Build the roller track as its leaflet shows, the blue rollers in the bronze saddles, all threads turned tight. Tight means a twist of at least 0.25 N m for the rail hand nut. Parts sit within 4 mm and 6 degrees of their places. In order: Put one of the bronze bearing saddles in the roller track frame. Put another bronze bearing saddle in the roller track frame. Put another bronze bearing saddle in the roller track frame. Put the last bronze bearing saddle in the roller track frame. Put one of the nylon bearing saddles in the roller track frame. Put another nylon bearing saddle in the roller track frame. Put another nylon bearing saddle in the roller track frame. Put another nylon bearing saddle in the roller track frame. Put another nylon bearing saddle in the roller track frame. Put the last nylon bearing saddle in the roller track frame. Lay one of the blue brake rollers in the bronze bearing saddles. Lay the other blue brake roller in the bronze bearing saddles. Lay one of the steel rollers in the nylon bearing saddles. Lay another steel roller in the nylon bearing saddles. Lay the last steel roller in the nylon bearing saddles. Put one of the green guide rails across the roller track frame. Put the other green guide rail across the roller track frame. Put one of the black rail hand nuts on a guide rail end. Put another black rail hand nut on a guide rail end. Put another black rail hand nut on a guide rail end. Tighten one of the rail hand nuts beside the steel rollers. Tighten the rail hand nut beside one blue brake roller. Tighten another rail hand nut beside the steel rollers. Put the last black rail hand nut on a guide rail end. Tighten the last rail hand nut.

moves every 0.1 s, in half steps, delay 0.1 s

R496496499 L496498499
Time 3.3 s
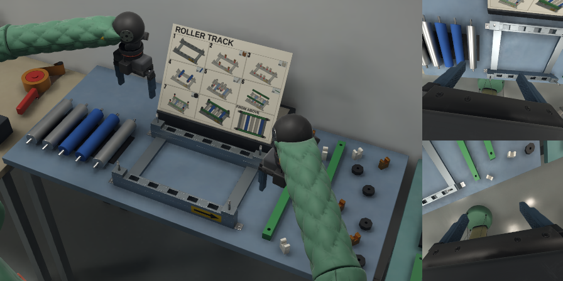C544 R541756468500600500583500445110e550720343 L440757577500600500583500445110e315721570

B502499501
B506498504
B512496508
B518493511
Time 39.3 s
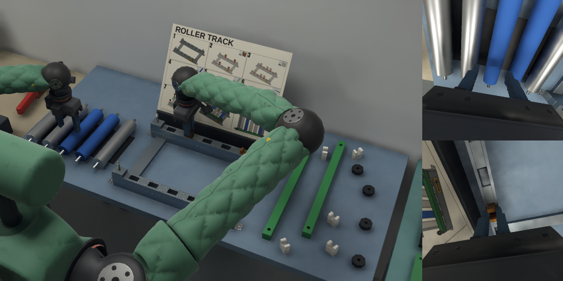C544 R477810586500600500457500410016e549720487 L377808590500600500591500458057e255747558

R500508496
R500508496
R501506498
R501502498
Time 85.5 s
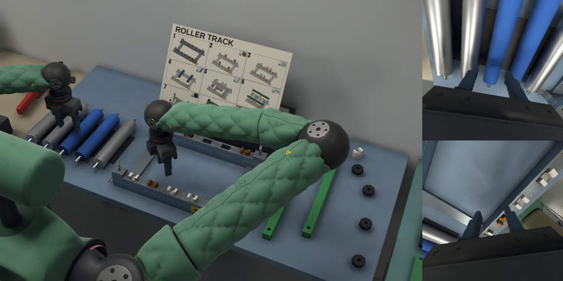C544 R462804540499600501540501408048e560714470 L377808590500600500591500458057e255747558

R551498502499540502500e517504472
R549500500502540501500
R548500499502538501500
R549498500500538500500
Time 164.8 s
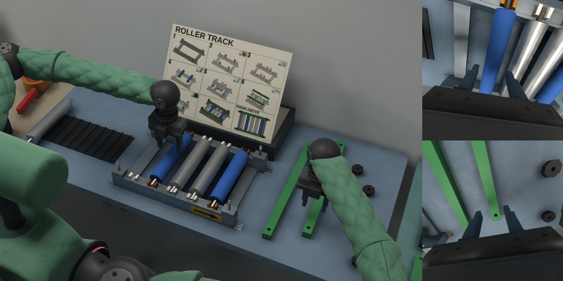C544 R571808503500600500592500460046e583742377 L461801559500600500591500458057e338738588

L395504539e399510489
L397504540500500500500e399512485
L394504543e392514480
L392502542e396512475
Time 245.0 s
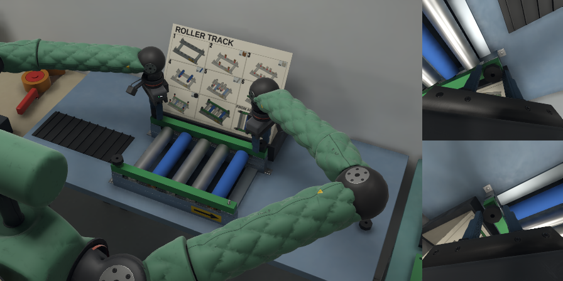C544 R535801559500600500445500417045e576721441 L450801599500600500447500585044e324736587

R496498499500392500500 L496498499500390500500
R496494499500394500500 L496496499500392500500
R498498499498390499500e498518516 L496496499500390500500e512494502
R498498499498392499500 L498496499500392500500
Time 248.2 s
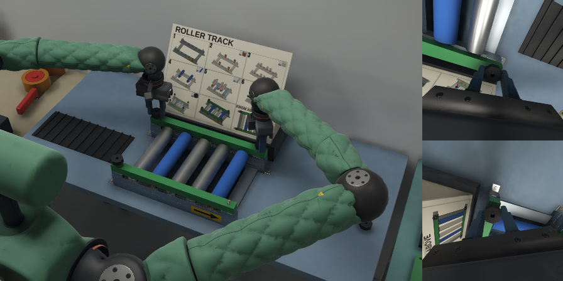C544 R535801559500600499500499400036e576723441 L450801599500600499409500542035e324733587

R498496499503610499500 L498496499501610498500
R498496499501612498500e491488518 L498496499501610498500
R498496499501608498500 L498496499499606497500
R498496499501610498500e491490518 L496496499499610497500e509518504
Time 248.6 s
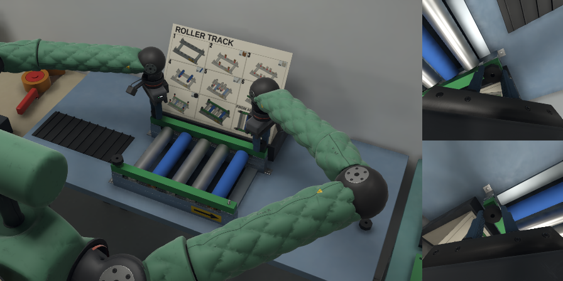C544 R535801559500600499427500431036e576721441 L450801599500600500467500594035e324736587

R498496499501606498500 L496496499499608497500
R498496499501608498500e491488518 L496496499501610498500
R498496499501608498500 L499496497501608498500
R498496499501610498500e490486520 L499496497498610499500e512514502
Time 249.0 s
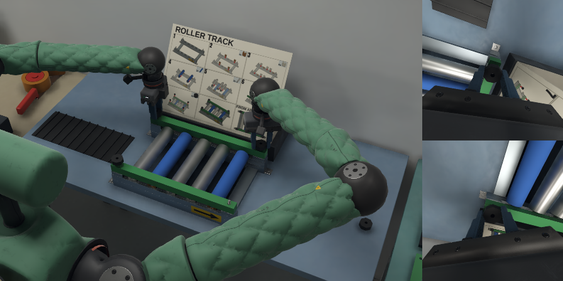C544 R535801559500600500400500503036e575718441 L450801599500600500544500590034e324738587

R498496499501610498500 L499496497498608499500
R498496499501608498500e488484521 L499496497501606498500
R498496499501610498500 L498496499499610497500
R498496499499606497500 L496496499498608499500e512512502
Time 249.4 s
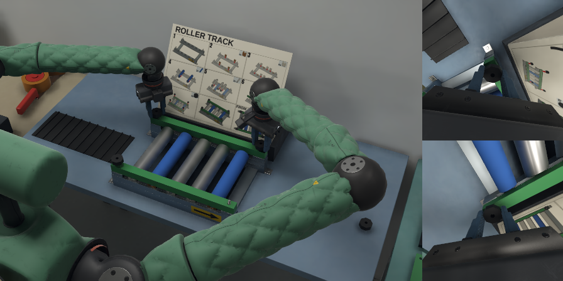C544 R535801559499600500432500574036e573714442 L450801599500600500595500532034e324740588

R498496499499610497500 L496496499500610500500
R498496499499610497500e486482525 L498498499500610500500
R498496499499608497500 L498498499501610498500
R498496499500608500500e484480524 L498498499501608498500
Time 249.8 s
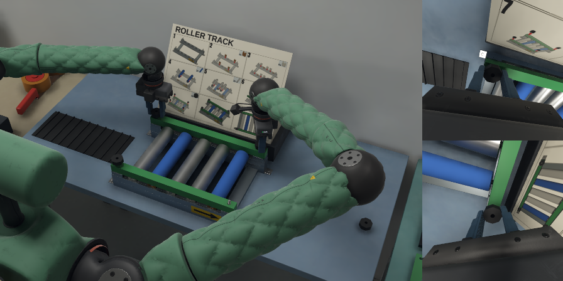C544 R535801559500600500506500600036e572710442 L450801599500600500589500454034e324741588

R498496499500608500500 L498498499501608498500
R498496499500602500510 L499498497501602498510
R498496499500564500509 L499496497499564497500e510508502
hold
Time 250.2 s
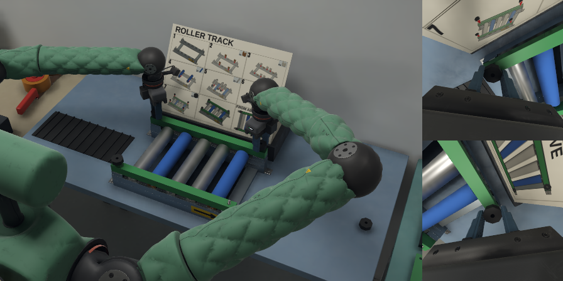C544 R535801559500600500571500570036e570705443 L450801599500600500535500406040e324743588

L496496499
R497496497500492500500 L496498499500492500500
R497496497500456500500 L496498499500456500500
R499498497498416499500e502522516 L498498499500416500500
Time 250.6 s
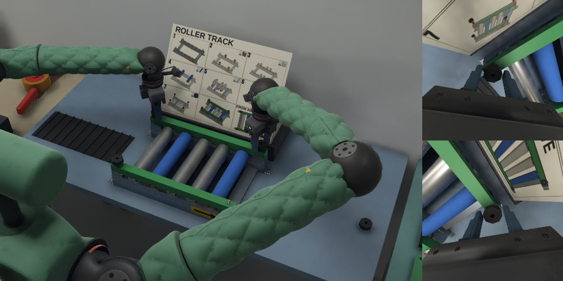C544 R535801559500600500571500571045e570705443 L450801599500600499535499406044e324743588

R498498499500396500500 L498498499500394500500
R496496500500392500500 L498496499500392500500e515496501
R496498499500392500500 L496498499500392500500
R498496499500392500500e505526515 L497496497500392500500
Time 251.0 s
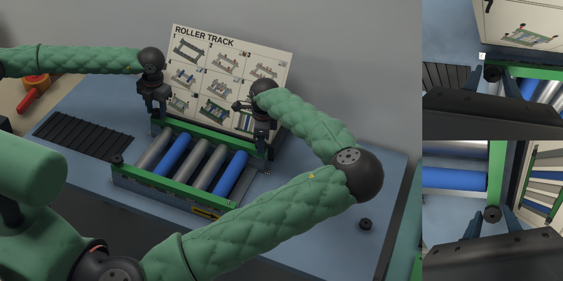C544 R535801560500600500503500600045e571709443 L450801599500600499590499456044e324742588

R499496497500390500500 L496496499500390500500
R496496499500390500500e503522514 L498496499500392500500
R496498499500392500500 L498498499500392500500
R496498499500390500500 L498496499500390500500e515496501
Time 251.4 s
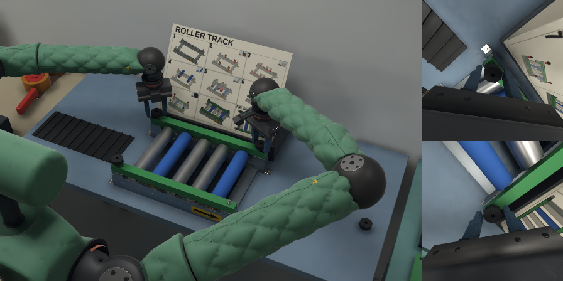C544 R535801559500600500431500572045e573713442 L450801599500600500594500533044e323740588

R498496499500392500500 L498498499500392500500
R499496497500390500500e501520513 L498496499500390500500
R498496499500392500500 L497498497498392499500
R496496499500392500500 L497496497498392499500e513494501
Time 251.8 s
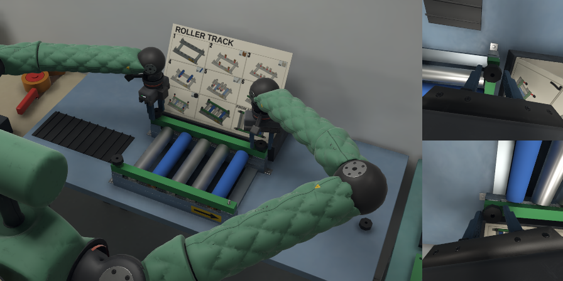C544 R535801559500600500400500500045e574717442 L450801599500600500541500591044e324738587

R496496499500394500500e501520513 L496498499500392500500
R498496499500394500500 L498496499502392501500
R498496499500392500500e501518515 L498498499500392500500
R496498499500390500500 L498498499500390500500
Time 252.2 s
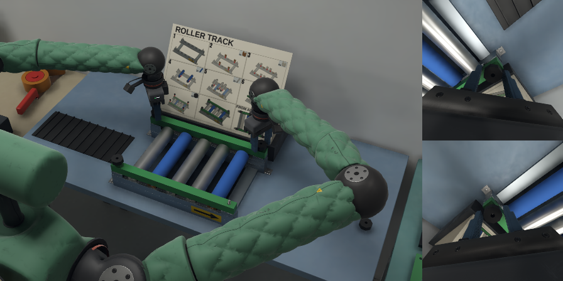C544 R535801559500600500429500429045e575720441 L450801599500600500464500593044e324736587

R496498499500392500500 L496496499500392500500
R496498499500392500500e499518515 L496498499500392500500
R498496499500390500500 L498498499500390500500
R498496499500392500500 L498496499500392500500e513494501
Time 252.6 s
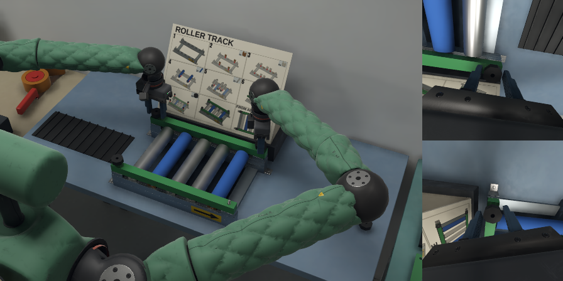C544 R535801559500600500502500400045e576723441 L450801599500600500408500539044e324734587

R499496497498392499500 L496494499500392500500
R498496499498390499500e498514516 L497496497498392499500
R496496499500394500500 L498500499498394499500
R496496499500392500500e499514515 L497498501499392502500e517492500
